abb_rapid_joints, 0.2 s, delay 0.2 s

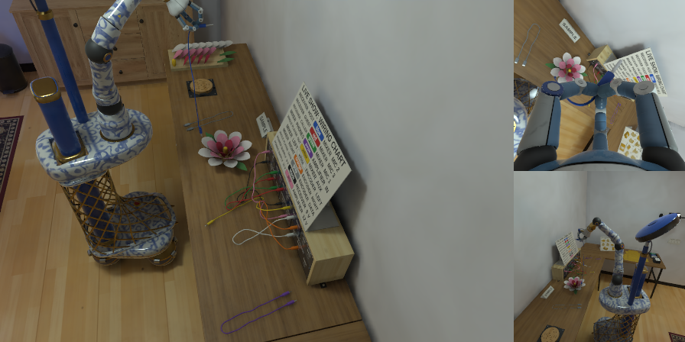R joints -75 -23 -53 65 -46 93 90, 441 -158 677, 57 -29 -77, -6 -95 31, 0, tips 0 -9 133, 6 2 129, -6 6 134. Torso joints 589. Base. Camera -141 -1496 1430, 38 56 -74, 86 -52 5
MoveAbsJ [-75.2,-22.9,-52.9,65.0,-45.7,93.0,89.8], vmax, fine, tool0;
g_MoveTo 0.3;
Set_thumb [0.0,-9.5,132.8];
Set_index [6.4,2.1,129.4];
Set_middle [-5.7,5.9,133.7];
Set_torso [589.4];
Set_base [0.0,0.0,0.0];

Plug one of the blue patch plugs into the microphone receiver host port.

MoveAbsJ [-69.3,-32.7,-49.1,64.4,-49.5,96.0,78.4], vmax, fine, tool0;
g_MoveTo 0.0;
Set_thumb [0.0,-0.3,126.1];
Set_index [-1.9,-1.1,123.2];
Set_middle [8.1,-5.0,121.0];
Set_torso [590.2];
Set_base [0.0,0.2,0.0];
